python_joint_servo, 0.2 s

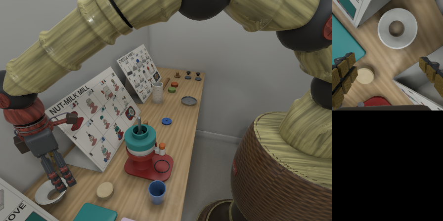R joints -16 50 16 56 -1 58 -36, 768 209 127, -2 -1 -100, 79 -61 0, 110. Torso joints 273. Base. Camera 412 451 574, 13 -81 -57, -98 -18 3
arm.servo_j([-0.277, 0.875, 0.284, 0.982, -0.009, 1.013, -0.629])
arm.gripper.move(0.110)
torso.move(0.273)
base.move(0.000, 0.000, 0.000)

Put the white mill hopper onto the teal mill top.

arm.servo_j([-0.277, 0.974, 0.251, 0.889, -0.005, 1.036, -0.806])
